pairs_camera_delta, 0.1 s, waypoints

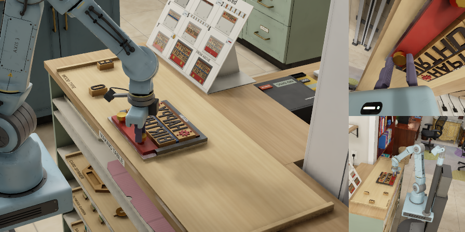R -85 39 1521, -2 86 50, 20 -49 85, 28. Camera 860, 3 -86 -51

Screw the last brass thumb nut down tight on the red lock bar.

position x=+10 y=+4 z=-6 rotation rx=-1.2 ry=+41.4 rz=+24.4 grip=-28
